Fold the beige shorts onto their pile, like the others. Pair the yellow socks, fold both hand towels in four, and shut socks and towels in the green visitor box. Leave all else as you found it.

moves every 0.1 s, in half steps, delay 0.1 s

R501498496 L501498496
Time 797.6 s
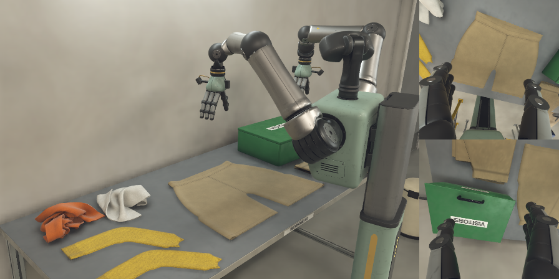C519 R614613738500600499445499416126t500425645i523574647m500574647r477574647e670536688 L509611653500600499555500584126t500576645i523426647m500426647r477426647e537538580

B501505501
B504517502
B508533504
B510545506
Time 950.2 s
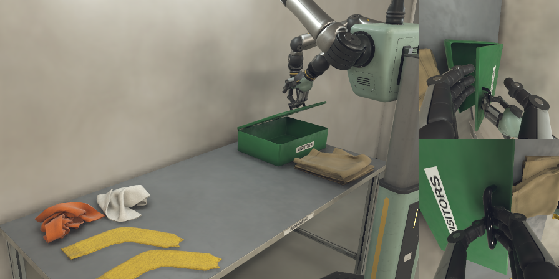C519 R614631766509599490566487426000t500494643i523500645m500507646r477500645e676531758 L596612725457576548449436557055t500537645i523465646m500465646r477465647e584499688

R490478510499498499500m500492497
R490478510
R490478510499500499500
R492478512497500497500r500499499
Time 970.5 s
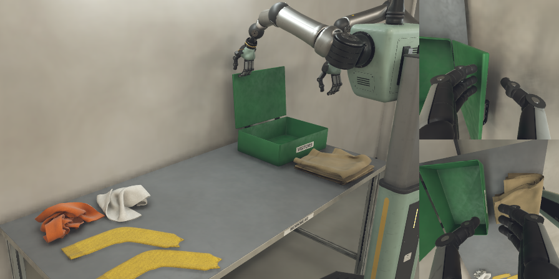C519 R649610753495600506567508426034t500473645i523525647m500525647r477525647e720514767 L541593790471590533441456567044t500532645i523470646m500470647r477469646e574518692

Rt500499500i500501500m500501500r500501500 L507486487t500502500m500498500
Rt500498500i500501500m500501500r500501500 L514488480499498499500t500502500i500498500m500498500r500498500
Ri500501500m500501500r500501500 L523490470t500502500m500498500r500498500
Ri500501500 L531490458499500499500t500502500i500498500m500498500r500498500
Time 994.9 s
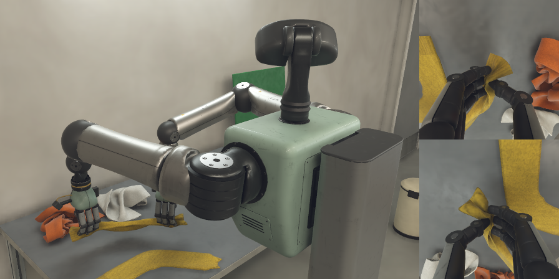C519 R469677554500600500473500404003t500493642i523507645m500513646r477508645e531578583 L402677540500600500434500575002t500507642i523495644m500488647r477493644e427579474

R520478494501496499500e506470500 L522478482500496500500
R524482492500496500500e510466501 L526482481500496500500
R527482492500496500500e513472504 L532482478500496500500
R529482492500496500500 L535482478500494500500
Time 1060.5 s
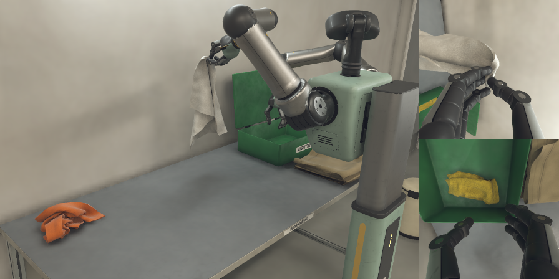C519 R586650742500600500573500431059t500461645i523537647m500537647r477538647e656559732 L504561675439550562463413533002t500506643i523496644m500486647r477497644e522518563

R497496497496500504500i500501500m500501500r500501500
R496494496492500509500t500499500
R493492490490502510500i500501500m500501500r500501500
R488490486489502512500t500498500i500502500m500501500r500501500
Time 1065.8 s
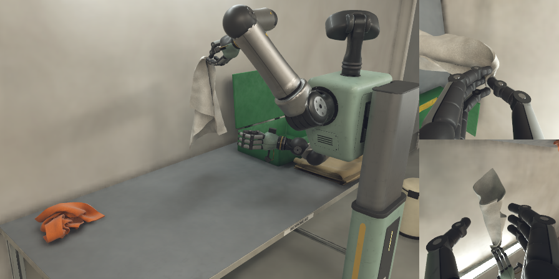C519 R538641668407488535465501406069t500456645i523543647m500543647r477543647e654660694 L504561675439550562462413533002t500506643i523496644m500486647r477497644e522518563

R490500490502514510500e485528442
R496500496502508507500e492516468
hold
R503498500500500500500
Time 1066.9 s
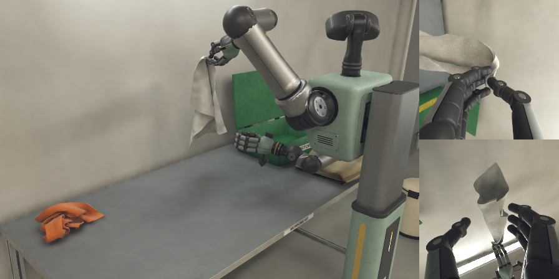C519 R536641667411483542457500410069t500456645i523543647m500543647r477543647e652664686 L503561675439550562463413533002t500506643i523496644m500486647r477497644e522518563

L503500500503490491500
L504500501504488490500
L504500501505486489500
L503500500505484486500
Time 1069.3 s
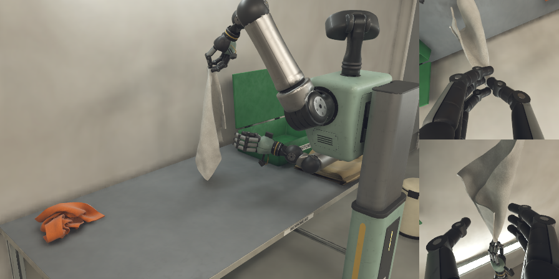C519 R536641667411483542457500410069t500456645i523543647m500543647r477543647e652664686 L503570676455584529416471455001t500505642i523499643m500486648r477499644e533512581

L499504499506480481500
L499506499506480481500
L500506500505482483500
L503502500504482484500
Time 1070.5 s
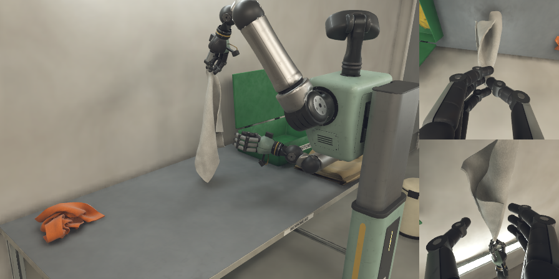C519 R536641667411483542457500410069t500456645i523543647m500543647r477543647e652664686 L503573676473593527431501428000t500504642i523499643m500486648r477499644e530514583

L504496498500500500500
Lt500491495r500501499
hold
hold
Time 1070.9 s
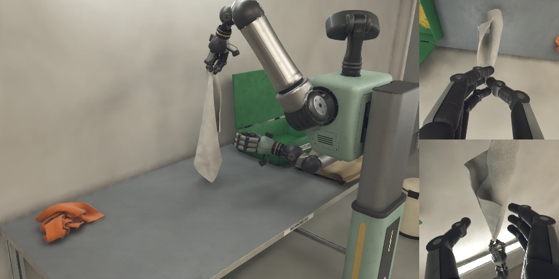C519 R536641667411482542457500410069t500456645i523543647m500543647r477543647e652664686 L503572676474593527431501428000t500504642i523499643m500486648r477499644e530514583

hold
hold
hold
hold
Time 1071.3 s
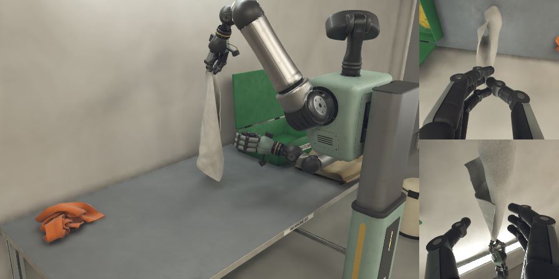C519 R536641667411483542457500410069t500456645i523543647m500543647r477543647e652664686 L503572676474593527431501428000t500504642i523499643m500486648r477500643e530514583

hold
hold
hold
hold
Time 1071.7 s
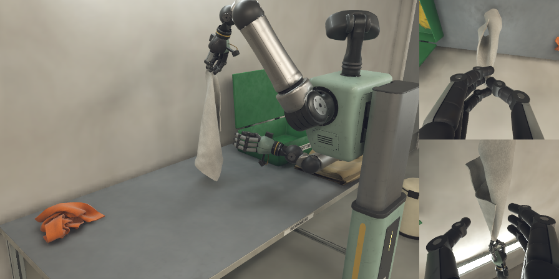C519 R536641667411483542457500410069t500456645i523543647m500543647r477543647e652664686 L503572676474593527431501428000t500504642i523499643m500486648r477500643e530514583

hold
hold
hold
hold
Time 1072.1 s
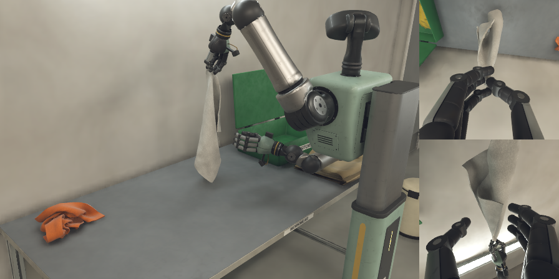C519 R536641667411482542457500410069t500456645i523543647m500543647r477543647e652664686 L503572676474593527431501428000t500504642i523499643m500486648r477500643e530514583

hold
hold
hold
hold
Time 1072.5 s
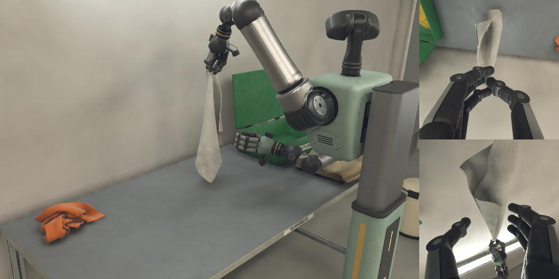C519 R536641667411482542457500410069t500456645i523543647m500543647r477543647e652664686 L503572676474593527431501428000t500504642i523499643m500486648r477500643e530514583

hold
hold
hold
hold
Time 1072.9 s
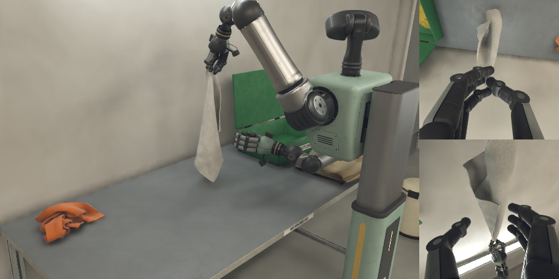C519 R536641667411483542457500410069t500456645i523543647m500543647r477543647e652664686 L503572676474593527431501428000t500504642i523499643m500486648r477500643e530514583

hold
hold
hold
R506502505500498500500t500501500i500499500m500498500r500498500
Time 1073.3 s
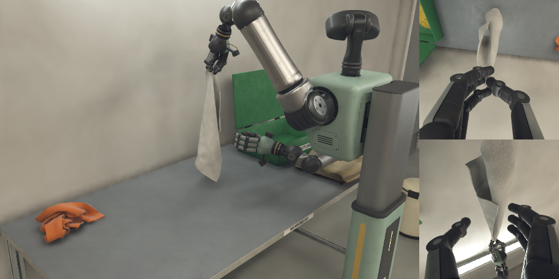C519 R536641667411483542457500410069t500456645i523543647m500543647r477543647e652664686 L503572676474593527431501428000t500504642i523499643m500486648r477500643e530514583

R510506512500494497500t500503500e528494520
R515512525498490496500t500501500m500499500r500499500e541484536 L503498500
R518516533498488496500t500504500i500496500m500496500r500496500
R520520540498488496500i500498500m500498500r500498500
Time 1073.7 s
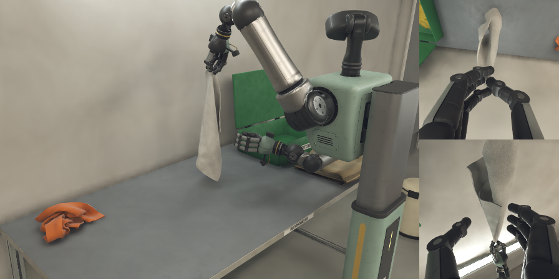C519 R538644670409485538462500408067t500457645i523542647m500542647r477541647e660660693 L503572676474593527431501428000t500504642i523499643m500486648r477500643e530514583

R521522545497488494500t500508500i500496500m500496500r500496500
R518524545497488494500t500502500i500498500m500498500r500498500
R514522543498486496500t500504500i500495500m500495500r500495500
R505520538498486496500t500501500i500499500m500499500r500499500
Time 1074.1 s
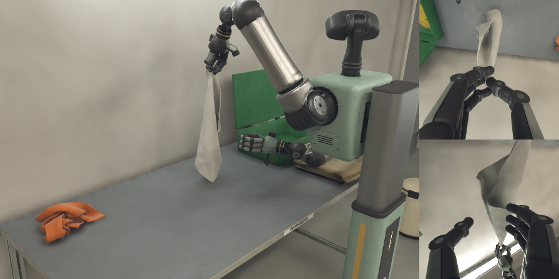C519 R541649680405489530470500405059t500462645i523539647m500538647r477538647e669651705 L503572677474593527431501428000t500504642i523499643m500486648r477500643e530514583

R497518533498490496500t500506499i500498500m500498500r500498500
R482514525498492496500t500501500i500499500m500499500r500499500
R468512519498492496500e481480523
R455510518501494496500t500504500i500497500m500497500r500497500e468486519
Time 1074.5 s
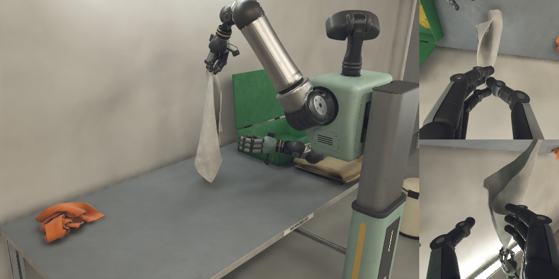C519 R539653686403492522478499403054t500465645i523537647m500536647r477536647e670645711 L503572677474593526431501428000t500504642i523499643m500486648r477500643e530514583

R448510517501494496500t500501500i500499500m500498500r500498500e461492513
R445508517498496496500t500502500i500496500m500496500r500496500e461492510
R448506514498496496500t500504499
R459504511500496497500t500501500i500499500m500499500r500498500
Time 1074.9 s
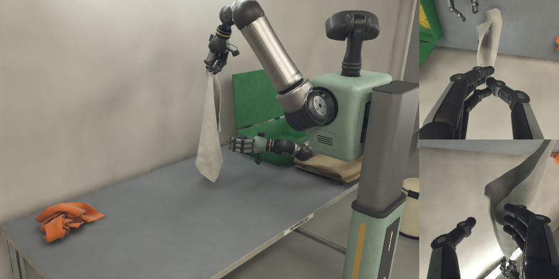C519 R527655690402495519481500402050t500466645i523534647m500533647r477533647e662644713 L503572677474593526431501428000t500504642i523499643m500486648r477500643e530514583

R475504506500496497500t500501500i500499500m500499500
R489500503i500498500m500498500r500499500
hold
Rm500499500
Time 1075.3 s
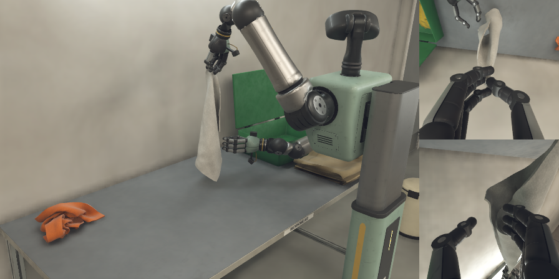C519 R522656692401496517483500401047t500467645i523532647m500531647r477532647e660643713 L503572677474593526431501428000t500504642i523499643m500486648r477500643e530514583

hold
R500498497t500501500i500498500m500498500r500498500
R493500499t500503500
R486500500t500501500
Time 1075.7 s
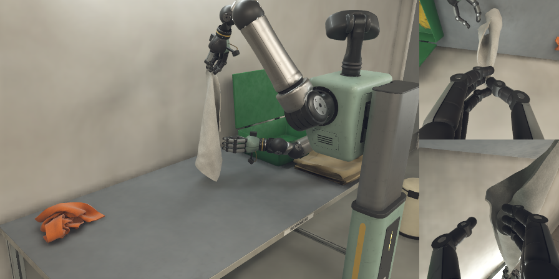C519 R522656692401496517483500401045t500468645i523530647m500530647r477531647e659644713 L503572677474593527431501428000t500504642i523499643m500486648r477500643e530514583

R476500505t500502500i500498500
R466500510t500506499i500496499m500496499r500496499
R458500510t500503500i500497500m500497500r500497500
R455502510t500504499i500497499m500497499r500497499
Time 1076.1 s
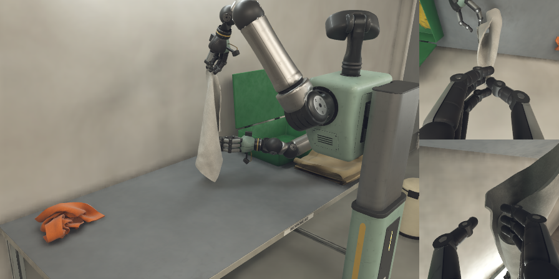C519 R514657694401496517483500401038t500472644i523527646m500527646r477528646e653644712 L503572677474593526431501428000t500504642i523499643m500486648r477500643e530514583

R458502510t500500501i500499500m500499500r500499500
R461500510t500502500i500497500m500497500r500497500
R469498507499498499500t500503500i500498500m500499500r500499500
R479500505t500501500i500499500
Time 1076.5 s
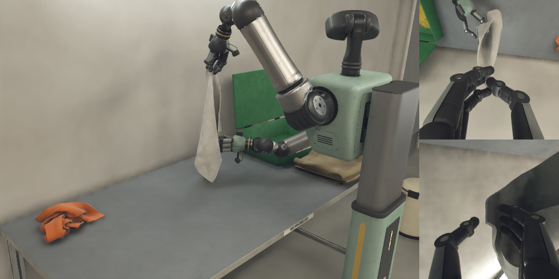C519 R506657696401496516484500401034t500473645i523525646m500525646r477526646e647644711 L503572677474593526431501428000t500504642i523499643m500486648r477500643e530514583

R490500502t500503500i500497500m500497500r500497500
R497498500t500501500i500499500m500499500r500499500
R500496500t500506499i500497500m500497500r500497500
R499498499t500502500
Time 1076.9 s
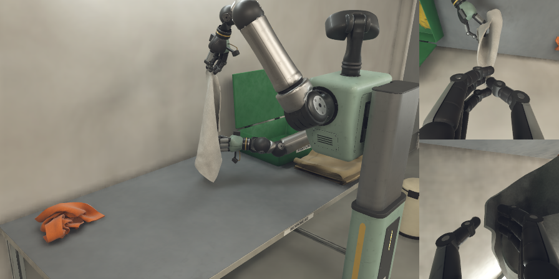C519 R504657696401497516484500401031t500475645i523523646m500524646r477524646e645644711 L503572677474593527431501428000t500504642i523499643m500486648r477500643e530514583

R499498499t500504500i500496500m500496500r500496500
R499498499t500503500i500496500m500496500r500496500
Rt500504500i500496500m500496500r500496500
Rt500504500i500496500m500496500r500496500
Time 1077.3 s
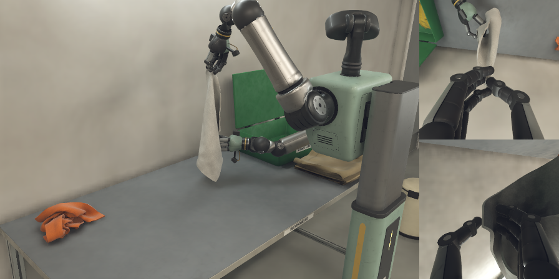C519 R503657696401497516484500401023t500479644i523519646m500519646r477520646e645644711 L503572677474593527431501428000t500504642i523499643m500486648r477500643e530514583

Rt500501500i500499500m500500501r500500501
Rt500504499i500498500m500498500r500498500
Rt500500501i500499500m500499500r500499500
Rt500501500
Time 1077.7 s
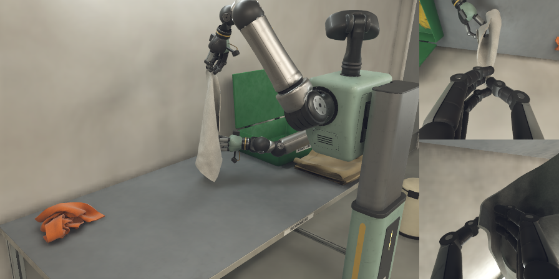C519 R503657696401497516484500401018t500482644i523517646m500518647r477518647e645644711 L503572677474593527431501428000t500504642i523499643m500486648r477500643e530514583

Rt500506498i500497499m500496499r500496499
Rt500502500i500498500m500497500r500497500
Rt500501500i500499500m500499500r500499500
R500498500t500503499i500498499m500498499r500498499
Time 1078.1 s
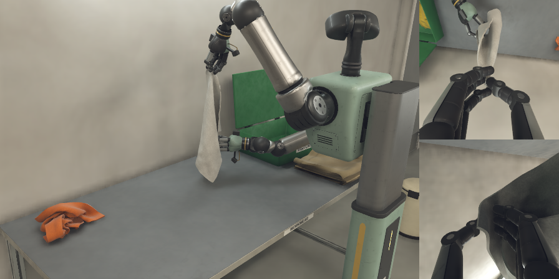C519 R503657696401497516484500401013t500484644i523515646m500515646r477516646e645644711 L503572677474593527431501428000t500504642i523499643m500486648r477500643e530514583

Rt500500501i500498500m500498500r500498500
Rt500502500i500499500
Rt500506498i500497499m500497499r500496499
Rt500500501i500500501m500500501r500499501
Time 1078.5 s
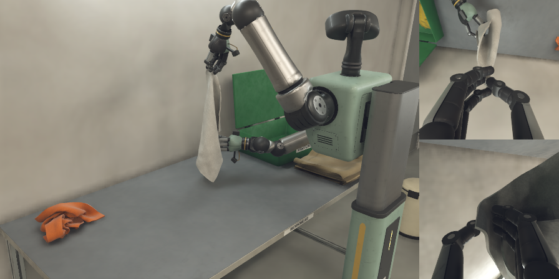C519 R503657697401497516484500401009t500486644i523514646m500513646r477513646e645644711 L503572677474593527431501428000t500504642i523499643m500486648r477500643e530514583

Rt500502500i500499500m500499500r500499500
Rt500504499i500498500m500498500r500498500
Rt500506498i500496499m500496499r500497499
Rt500506498m500496499r500496499
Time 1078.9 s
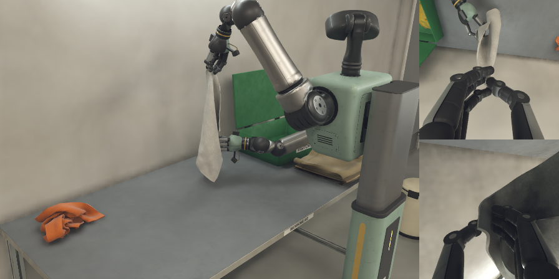C519 R503657697401497516484500401004t500490643i523512646m500511646r477511646e645644711 L503572677474593527431501428000t500504642i523499643m500486648r477500643e530514583

Rt500509496i500494498m500494498r500494498
Rt500509496m500494498r500494498
Rt500509496i500495499m500493498
Rt500509496r500497499
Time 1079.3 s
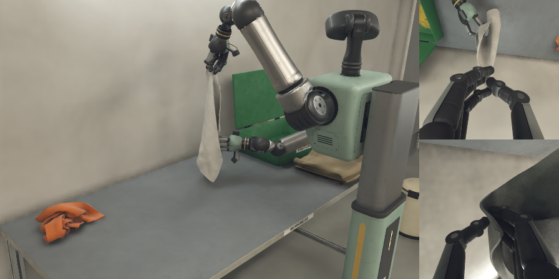C519 R503657697401497516484500401000t500493642i523506644m500511646r477506644e645644711 L503572677474593527431501428000t500504642i523499643m500486648r477500643e530514583

Rm500492497
Rm500491497r500498499
Rt500509496i500499499
hold
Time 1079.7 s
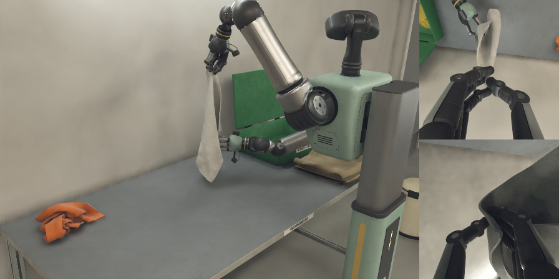C519 R503657697401497516484500401000t500494642i523504644m500511646r477505644e645644711 L503572677474593527431501428000t500504642i523499643m500486648r477500643e530514583

Rr500498500
hold
hold
Ri500499500
Rm500490497
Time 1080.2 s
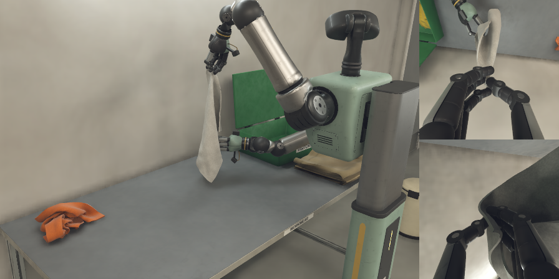C519 R503657697401497516484500401000t500494642i523504643m500512646r477504644e645644711 L503572677474593527431501428000t500504642i523499643m500486648r477500643e530514583

R503498500501498499500 L501498496
R504496501503498494500r500498499e499484516 L500500494499500499500
R507494504503496491500 L496500493500500497500
R509492505504494490500 L493502490500500497500
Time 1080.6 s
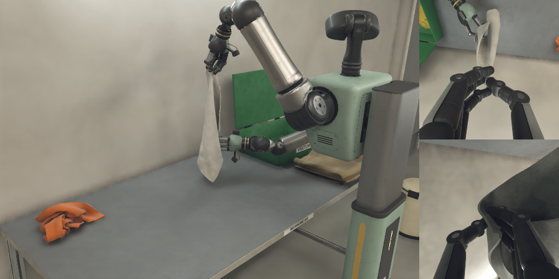C519 R504657697401499515485501401000t500494643i523503643m500511647r477504644e645641714 L503573676474593526431501428000t500504642i523499643m500486648r477500643e529515583

R511490505504494487500 L491502486498500496500
R514490508504494487500 L490502485
R517488511504492487500t500509496 L488502483498500496500
R519488512504492484500 L487504482
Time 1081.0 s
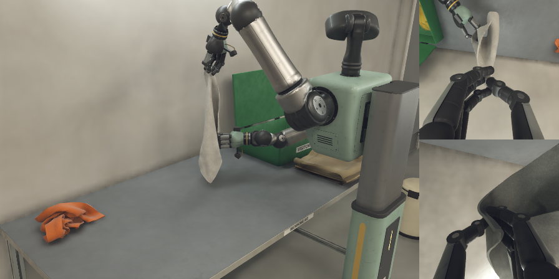C519 R506656699401508510490505401000t500494643i523503643m500512647r477503644e649635719 L500573674477594526431503428000t500504642i523499643m500486648r477500643e528515581

R519486512504492484500 L485504483498502496500
R517484511505492486500 L484506482498502496500
R516484509505492486500t500509495m500489496 L485506481498500496500
R517484511504492484500i500499500 L487504482498500496500
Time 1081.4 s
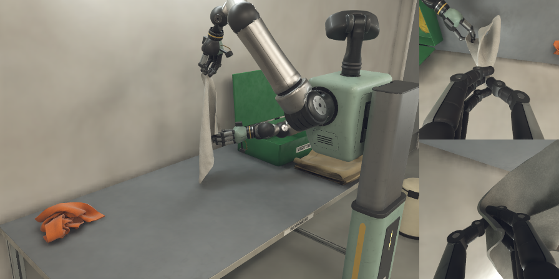C519 R510653701402518505497510401000t500494643i523503643m500512647r477503644e653628724 L497575670480595525430504428000t500504642i523499643m500486648r477500643e525517579

R517484511504490484500r500499500 L487504482498500496500
R517486511505490483500 L485506483498500496500
R519484509506490481500 L485510483498500496500e493504496
R519482509506490481500 L485512483498502496500e493504496
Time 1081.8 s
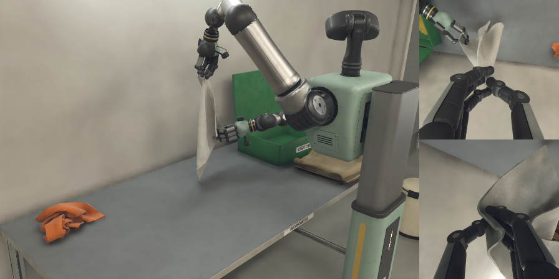C519 R513651704405530499505513401000t500494643i523502643m500512647r477503644e656619729 L494577667483596524431506428000t500504642i523499643m500486648r477500643e523518577

R517480511505490480500 L484512482500502494500
R517480508505488480500 L484514482500500494500
R517480508505488480500 L484514482497500494500
R519480509505490480500 L484516482497502494500
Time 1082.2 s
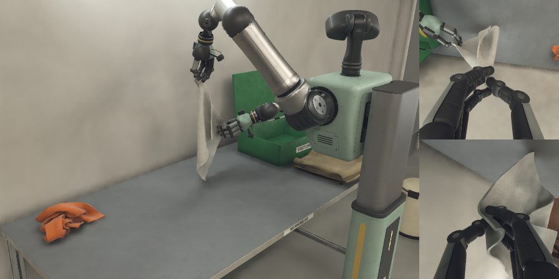C519 R517648706410544494515516402000t500494643i523502643m500512647r477503644e656610732 L490580664487597523430508429000t500504642i523499643m500486648r477500643e521519575

R517478511505490480500 L485518483498502496500
R517478508506488479500 L485518483498500496500
R516478507508488480500 L485518483498500493500
R514480505508490480500t500509496 L485520483498500493500
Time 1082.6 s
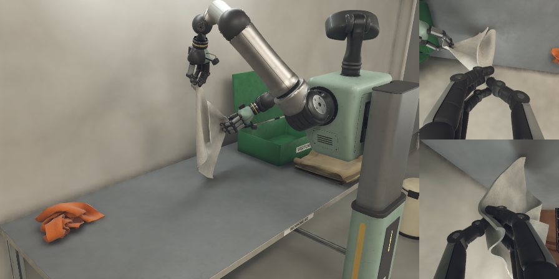C519 R521644708418557489525518405000t500494642i523502643m500512647r477503644e654601734 L487584661492597521430510429000t500504642i523499643m500486648r477500643e518522574

R516480507506490479500 L487522485498502496500
R516476507505488477500 L485524486498502496500
R517476505506488479500 L485526486498500493500
R516478504506488479500m500488496r500499500e465452500 L487526485498500493500
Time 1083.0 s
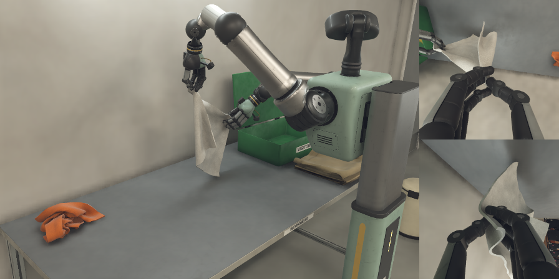C519 R525640710429569486536518408000t500495643i523502643m500512647r477503644e649592735 L483589658496598520430512430000t500504642i523499643m500486648r477500643e515525573

R514480505506490479500t500509495i500499500 L488526486497502494500e490512505
R516478504506490479500 L488526486498502496500e489508506
R514478502506488479500 L490526490498500496500
R511482500506488479500t500510495 L491528492498500493500
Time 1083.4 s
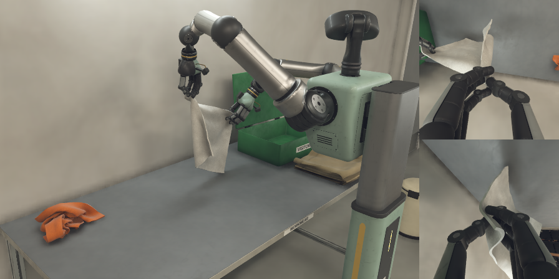C519 R528636711442580485545516412000t500495643i523502644m500512647r477502644e643582734 L480595655501598519430514430000t500503642i523499643m500486648r477500643e513527573

R508480500506490481500 L491526492
R508480500505492483500 L491528492498502496500
R510480498505490483500 L496528493498502496500
R510480498506490481500e461448480 L496530493498500496500
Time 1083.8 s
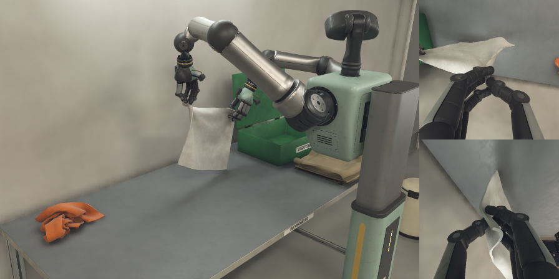C519 R530633712455588485554513417000t500495643i523502644m500512648r477502644e635575731 L478602654505598518430516431000t500503642i523499643m500486648r477500643e510531574

R510480498506490481500r500499500e462436476 L496532493498500496500
R508478497505490483500e464442474 L494532495500500494500
R508480497505490483500e462444470 L496532496500502494500
R508482497505492483500i500499500r500499499e462446467 L496530496498502496500
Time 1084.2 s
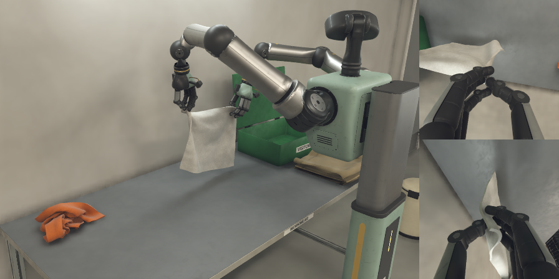C519 R532629711468594485562509422000t500495643i523502644m500513648r477502644e628562726 L477609653509598517430518431000t500503642i523499643m500486648r477500643e507534574

R508482497507492484500e461452466 L497528494498500496500
R507484498507492484500e461460466 L497524494498500496500
R506486497505492486500e461468466 L498522496498500496500e488522516
R506488497504492487500e464472466 L499518499e488524516
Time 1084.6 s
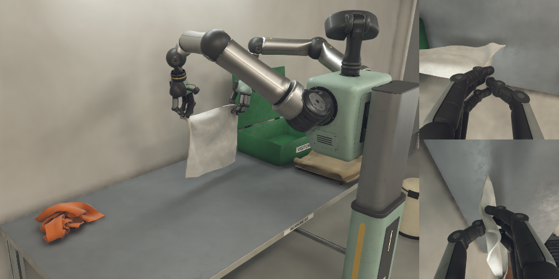C519 R533626711481597488567504426000t500495643i523502644m500513648r477502644e622552719 L475615652512598515430520431000t500503642i523499643m500486648r477500643e505538575

R506492497504494487500e466478469 L499514499500500497500
R504492498504494490500e469480471 L501506499500500497500
Re480488481 L504502498
L504500498
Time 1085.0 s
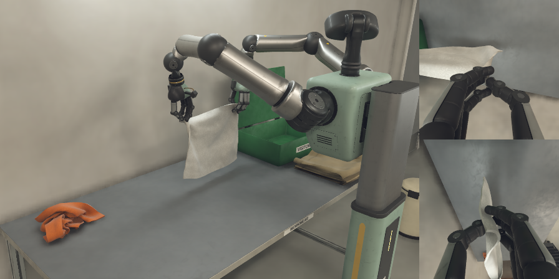C519 R534624711489599490571501429000t500495643i523502644m500513648r477502644e617548714 L475618652515598515431521431000t500503642i523499643m500486648r477500643e504540576

hold
R504498501500500500500
hold
hold
